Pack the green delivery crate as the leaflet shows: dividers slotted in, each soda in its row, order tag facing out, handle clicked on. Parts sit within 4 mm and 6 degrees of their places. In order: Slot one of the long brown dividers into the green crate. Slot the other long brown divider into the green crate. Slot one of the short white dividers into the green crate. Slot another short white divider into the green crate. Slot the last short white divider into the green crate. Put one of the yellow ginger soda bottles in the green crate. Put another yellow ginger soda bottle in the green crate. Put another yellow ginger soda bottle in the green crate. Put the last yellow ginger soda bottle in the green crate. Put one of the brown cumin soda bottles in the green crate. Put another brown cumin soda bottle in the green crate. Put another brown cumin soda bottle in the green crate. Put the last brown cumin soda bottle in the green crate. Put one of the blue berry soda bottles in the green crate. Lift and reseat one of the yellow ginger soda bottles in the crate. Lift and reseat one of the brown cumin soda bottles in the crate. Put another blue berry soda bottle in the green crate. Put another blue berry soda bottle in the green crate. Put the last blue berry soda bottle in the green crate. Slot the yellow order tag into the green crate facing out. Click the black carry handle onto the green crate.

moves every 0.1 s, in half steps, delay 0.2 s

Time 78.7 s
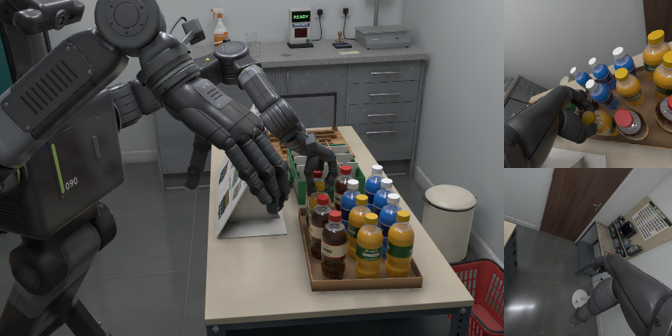C525 R490567382500600500592500460096t515488623i521606624m504606625r487607622l472604602e405563373 L537640520500600500411500455020t515472624i524437625m507436625r490460560l479460554e485575581

L498392501r500499498l500499498e488456499
L497382499e487456497
L497384499e488460495
L497386499r499498499e490458489
L500388504e488460490
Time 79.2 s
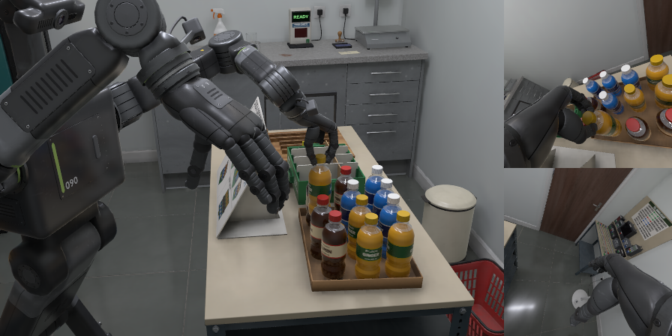C525 R490567382500600500592500460096t515488623i521606624m504606625r487607622l472604602e405563373 L537619520500600500411500455020t515472624i524437626m507436625r490458556l478458551e482567582

L505400529e484470504
L512418556501498502500e481484521
L521450583500496500500e478502538
L528480600500494500500e476518550
L529498608e477526552
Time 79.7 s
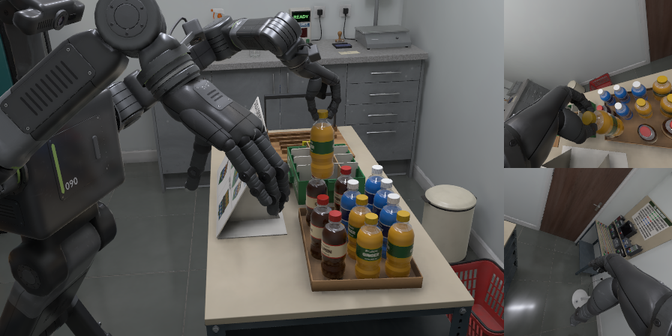C525 R490568381500600500592500460096t515488623i521606624m504606625r487607622l472604602e405563373 L539593526499600500411500455020t515472624i524437626m507435625r490457556l478458551e478558583

L529496608502496499500e475524548
L527498605502496499500e477526543
L527502605501496497500e480526537
L527506605499494498500e479526535
L527512603500494500500e481526529
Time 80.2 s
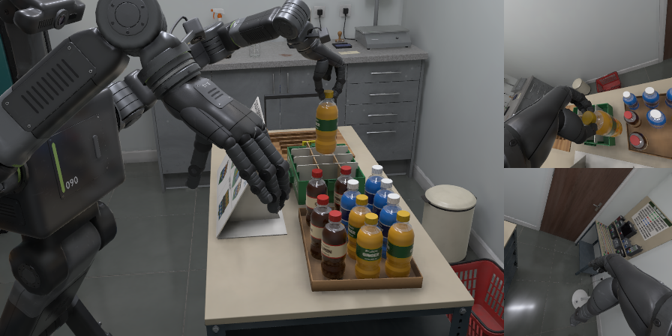C525 R491567382500600500592500460096t515488623i521606624m504606625r487607622l472604602e405563373 L547591554499600500413499451020t515472624i524437626m507435625r490457556l478458551e471564595

L526518601502496499500e482526527
L528522602502496499500e484522521
L528522600502496499500
L526520601501494497500
L525520599
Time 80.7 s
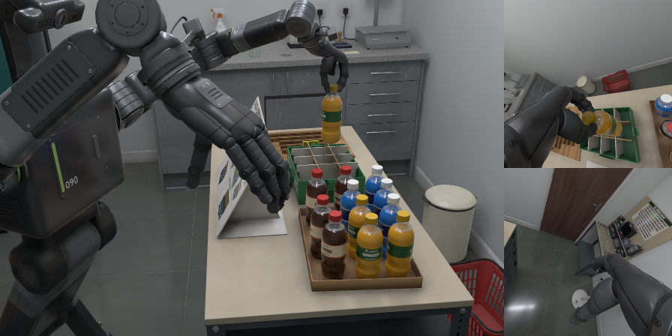C525 R491567382500600500592500460096t515488623i521606624m504606625r487607622l472604602e405563373 L555596582499600500415499448020t515472624i524437626m507435625r490457556l478458551e466571603

L526520601499496498500
L527520603500496500500
L527522598502494499500
L526524592e520496481
L523528578501496497500
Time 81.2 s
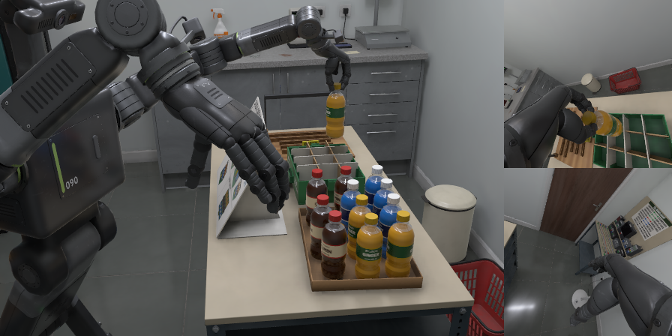C525 R490567382500600500592500460096t515488623i521606624m504606625r487607622l472604602e405563373 L562603610499600499417499444020t515472624i524437626m507435625r490457556l478458551e466575604

L513532554
L506534526
L500520509
hold
hold
